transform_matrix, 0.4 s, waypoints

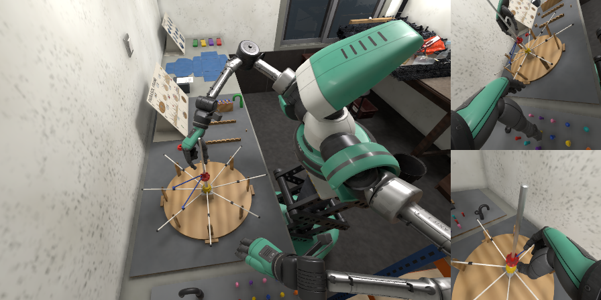R 531 -5 212, -19 37 -91, 90 44 -1, 18, tips 15 24 125, 15 70 126, 7 44 75, -10 40 66, -21 39 59. L 379 349 177, 0 1 -100, -57 82 0, 96, tips 15 12 123, 21 -106 124, 4 -106 125, -12 -107 122, -28 -104 102. Base. Camera 494 516 826, -8 -68 -73, -99 14 -2
right matrix: -0.401 0.897 -0.187 0.531 0.819 0.442 0.366 -0.005 0.411 -0.006 -0.912 0.212; gripper: 0.018; thumb: 0.015 0.024 0.125; index: 0.015 0.070 0.126; middle: 0.007 0.044 0.075; ring: -0.010 0.040 0.066; little: -0.021 0.039 0.059
left matrix: -0.822 -0.570 0.000 0.379 -0.570 0.822 0.006 0.349 -0.003 0.005 -1.000 0.177; gripper: 0.096; thumb: 0.015 0.012 0.123; index: 0.021 -0.106 0.124; middle: 0.004 -0.106 0.125; ring: -0.012 -0.107 0.122; little: -0.028 -0.104 0.102
base: 0.000 0.000 0.000

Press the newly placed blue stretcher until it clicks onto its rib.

right matrix: -0.401 0.895 -0.193 0.519 0.816 0.445 0.368 0.014 0.416 -0.010 -0.909 0.186; thumb: 0.015 0.026 0.124; index: 0.015 0.068 0.126; middle: 0.006 0.044 0.075; little: -0.022 0.039 0.060
left matrix: -0.815 -0.579 0.007 0.379 -0.579 0.815 0.006 0.349 -0.009 0.001 -1.000 0.177
